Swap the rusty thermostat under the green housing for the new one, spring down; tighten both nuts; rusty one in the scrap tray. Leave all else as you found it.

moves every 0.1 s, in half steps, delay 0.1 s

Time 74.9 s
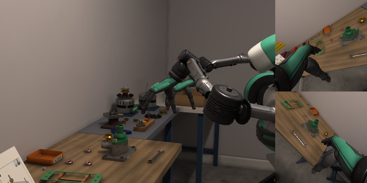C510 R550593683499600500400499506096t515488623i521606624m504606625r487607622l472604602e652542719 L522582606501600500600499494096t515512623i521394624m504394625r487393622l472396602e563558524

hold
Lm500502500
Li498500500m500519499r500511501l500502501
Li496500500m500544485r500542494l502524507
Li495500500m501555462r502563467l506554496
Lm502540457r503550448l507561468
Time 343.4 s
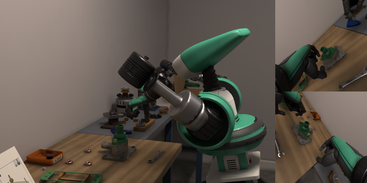C510 R511598704500600500402500478014t515526624i516567625m507543574r490540566l479539560e608578742 L502605651491599505588510455022t516479606i517427607m506457574r491460566l479461560e500537560

L564508516500490500500t500502500i500502500m500499500r499500500l500500499
L562512515500490500500t500501500i500502500
L554526513500490500500t501497499i501504499m500500499r500499499l500500499e521488565
L545542511500492498500t500499500i500501500m500501500r500499500l500500501e518494560
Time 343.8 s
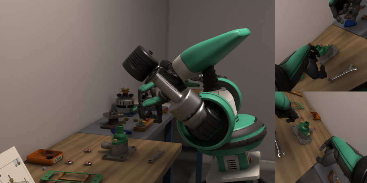C510 R511598704500600500402500478014t515526624i516567625m507543574r490540566l479539560e608578742 L515607655490599504592511462022t516479606i517429607m506456574r490460566l479461559e503533573

L527558507t500496499i500503499m500500499r500500499l500500499
L514568503t500500501i499498501m500500501r500500501l500500501
L504572501500500500500
L500572500t500501500
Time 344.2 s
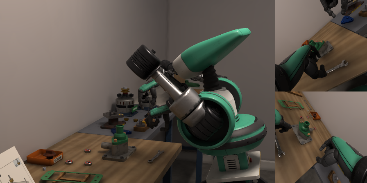C510 R511598704500600500402500478014t515526624i516567625m507543574r490540566l479539560e608578742 L522618657490599504593510465017t516476606i517431607m506456574r490460565l478461559e505534585

L500574500
L500572498e479550536
L500560498e469564527
L500546500e471558518
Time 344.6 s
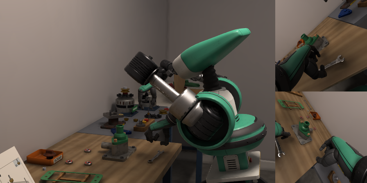C510 R511598704500600500402500478014t515526624i516567625m507543574r490540566l479539560e608578742 L522634657490599504593511465019t517477606i517429608m506457575r490460566l478461560e503542593

L500524500e486532509
Le497510503
hold
hold
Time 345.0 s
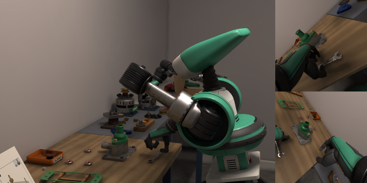C510 R511598704500600500402500478014t515526624i516567625m507543574r490540566l479539560e608578742 L522640657490599504593511465019t517477606i517429608m506457575r490460566l478461560e499549596

hold
L499502496
L498504493500502500500
L500506492500504500500
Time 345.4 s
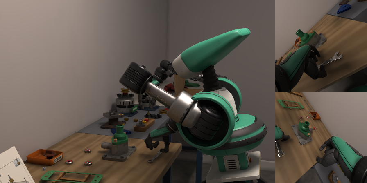C510 R511598704500600500402500478014t515526624i516567625m507543574r490540566l479539560e608578742 L522640656490599504593511465019t517477606i517429608m506457575r490460566l478461560e499549595

L499508494e489510493
L501508496e486522497
L500508500e486526499
L500508500e490520500
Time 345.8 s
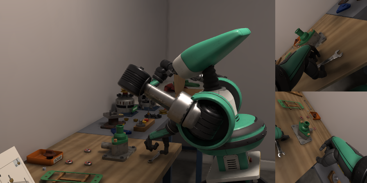C510 R511598704500600500402500478014t515526624i516567625m507543574r490540566l479539560e608578742 L522641655490599504593511464019t517477606i517429608m506457575r490460566l478461560e497552594

L500508500e494512501
L500508500
L500508500
L500508500
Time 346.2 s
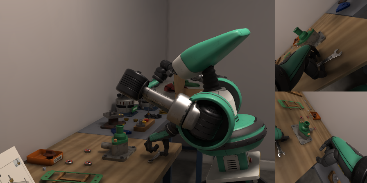C510 R511598704500600500402500478014t515526624i516567625m507543574r490540566l479539560e608579742 L522643655490599504593511464019t517477606i517429608m506457575r490460566l478461560e496555595

L500508500e492514500
L500508500e490520498
L500508500e488526497
L500508498e490524498
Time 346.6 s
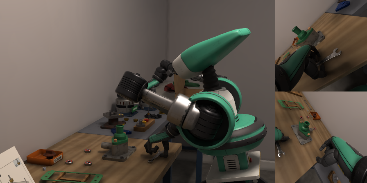C510 R511598704500600500402500478014t515526624i516567625m507543574r490540566l479539560e608578742 L522645655490599504593511464019t517477606i517429608m506457575r490460566l478461560e495558595

L500508500
L500500500
R500500500 Lt501501502
hold
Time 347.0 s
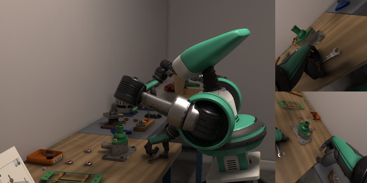C510 R511598704500600500402500478014t515526624i516567625m507543574r490540566l479539560e608579742 L522646655490599504593510464019t516476605i517429608m506457575r490460566l478461560e494561595

hold
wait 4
Lt501496500i501504500
Lt501495500i501505500
L500500500i501505500
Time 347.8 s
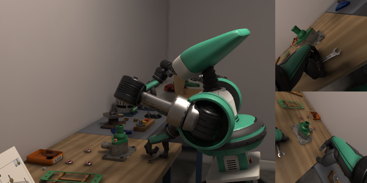C510 R511598704500600500402500478014t515526624i516567625m507543574r490540566l479539560e608579742 L522646655490599504593511464018t517476606i517430608m506457575r490460566l478461560e494561595

Li500505500
Li500505500
Lt500499500i500505500
Lt500497500i501505500
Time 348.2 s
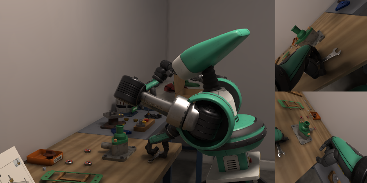C510 R511598704500600500402500478014t515526624i516567625m507543574r490540566l479539560e608579742 L522646655490599504593511464010t518472606i518437608m506457575r490460566l478461560e494561595

Lt500496500i501505500
Lt500496500i501505500
Lt500496500i500505500
Lt500497500i500505500
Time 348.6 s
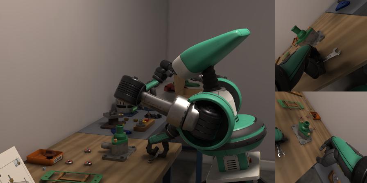C510 R511598704500600500402500478014t515526624i516567625m507543574r490540566l479539560e608579742 L522646655490599504593511464003t517468607i519443608m506457575r490460566l478461560e494561595

Lt500500499i500502499m500500499r500500499l501500499
L500502498t501497498i501504497m500500497r500500497l501500497
hold
Lt500496498i501505497m500500497r500500497l501500497
Lm500500497r500500497l501500497
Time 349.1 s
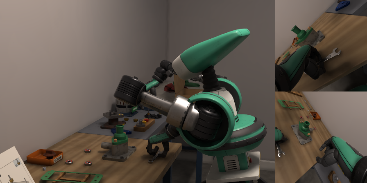C510 R511598704500600500402500478014t515526624i516567625m507543574r490540566l479539560e608579742 L522646655490599504592511464002t518467606i519443608m506457572r490460564l479461557e494560595

Lm500500497
L500502500m500500497r500500497l500500498
hold
Lm500500497r500499498l500499498
hold
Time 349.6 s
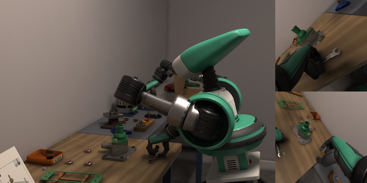C510 R511598704500600500402500478014t515526624i516567625m507543574r490540566l479539560e608579742 L522646655490599504592511464002t518467606i518443608m506456567r490460559l479461554e494561595

hold
L500492500t500496498i501507497m500499498r500499499l500499499
L500486500t500495498i501508496r500499498
L500482500m500499498l500499499
L500480500r500499498l500499499
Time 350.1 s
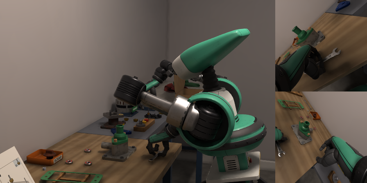C510 R511598704500600500402500478014t515526624i516567625m507543574r490540566l479539560e608579742 L522645655490599504593511464003t518467607i518443609m507456564r490459558l478459552e494560594

L500478500
L500480500
L500488500
hold
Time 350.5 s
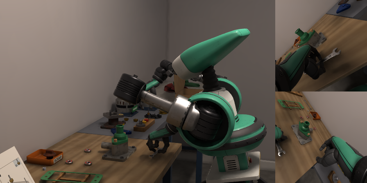C510 R511598704500600500402500478014t515526624i516567625m507543574r490540566l479539560e608579742 L522641655490599504593511464003t518467607i518443609m507455563r490458556l478458551e493558592

hold
L500480500
L500458500
L500438498e502468474
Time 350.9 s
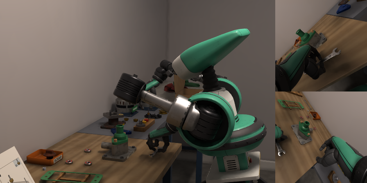C510 R511598704500600500402500478014t515526624i516567625m507543574r490540566l479539560e608579742 L522639655490599504593511464003t518467607i518443609m507455563r490458556l478458551e493558592

L500428498e505462470
L502422500
L502420500
L500420500
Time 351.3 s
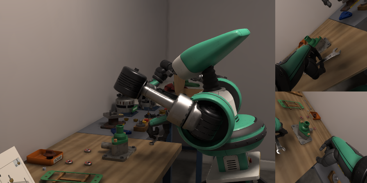C510 R511598704500600500402500478014t515526624i516567625m507543574r490540566l479539560e608579742 L522624655490599504592511464003t518467607i518443609m507455563r490458556l478458551e494551586

L500424500
L500438500
L500456500e508480485
L500478500
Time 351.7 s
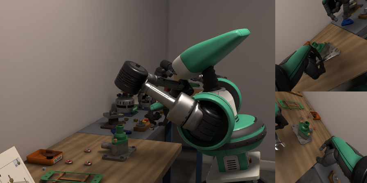C510 R511598704500600500402500478014t515526624i516567625m507543574r490540566l479539560e608579742 L522609655490599504592511463003t518467607i518443609m507455563r490458556l478458551e495546581

L500492500
hold
hold
B500496500
B500486500
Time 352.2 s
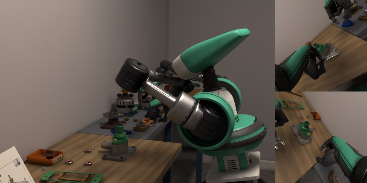C510 R511598704500600500402500478014t515526624i516567625m507543574r490540566l479539560e608579742 L522606655490599504592511463003t518467607i518443609m507455563r490458556l478458551e496544580

B500474501
B500466501
B499467501
B499477500
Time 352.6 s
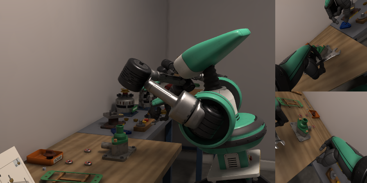C510 R514598712500600500403500478014t515526624i516567625m507543574r490540566l479539560e611579751 L524606663490599504593511464003t518467607i518443609m507455563r490458556l478458551e499545588

B500491500
hold
Li502508495m500500499r499499499
hold
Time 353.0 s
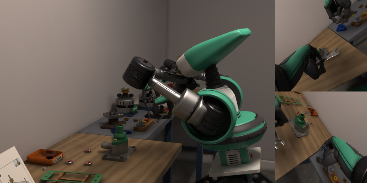C510 R516598718500600499403500478014t515526624i516567625m507543574r490540566l479539560e613579757 L527606670490599504593511464003t518467607i518443609m507455563r490458556l478458551e501544594

hold
hold
hold
hold
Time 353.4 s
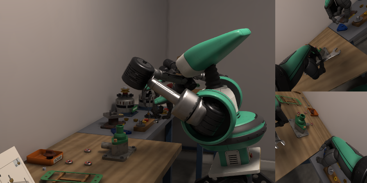C510 R516598718500600500403500478014t515526624i516567625m507543574r490540566l479539560e613579757 L527606670490599504593511464003t518467607i519444609m507455562r490457556l478458551e501545594

hold
hold
L500516508504502499500
L497532514509504498500
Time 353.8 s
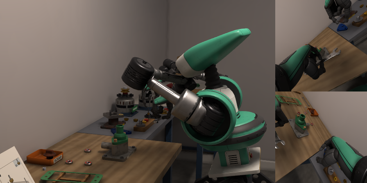C510 R516598718500600500403500478014t515526624i516567625m507543574r490540566l479539560e613579757 L526606669490599504593511464003t518467607i519444609m507455562r490457556l478458551e501545594

L486538505511492498500
L476530490511474498500
L468508470506456499500
L464488452502444500500e513472491
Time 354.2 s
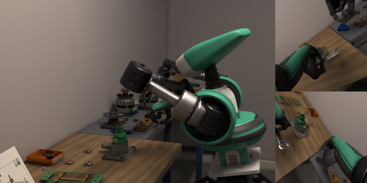C510 R516598718500600500403500478014t515526624i516567625m507543574r490540566l479539560e613579757 L524613670491599510595512471003t518467607i519444609m507455562r490457556l478458551e499548595

L463478442500440500500e525450481
L462480437500438500500e532444477
L461486439500438500500e536446480
L458490443500438500500e529458482
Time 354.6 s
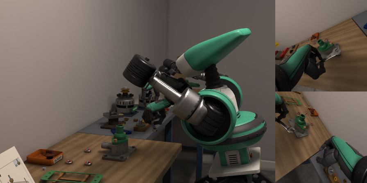C510 R516598718500600500403500478014t515526624i516567625m507543574r490540566l479539560e613579757 L516611659487599507598512513003t518467607i519444609m507455562r490457556l478458551e503540591

L457492446498438500500e526464486
L456496450498438500500e523472491
L458498453498440500500e516482494
L459504455500442500500e517482496
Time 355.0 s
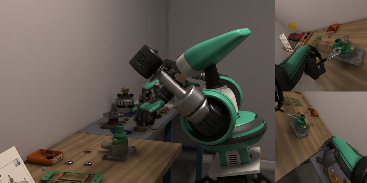C510 R516598718500600500403500478014t515526624i516567625m507543574r490540566l479539560e613579757 L507609647486599500583512554003t518467607i519444609m507455562r490457556l478458551e509533588

L468526463500454500500e509492506
L477546474500468500500e494510517
L489558487500482500500e484522523
L495558497
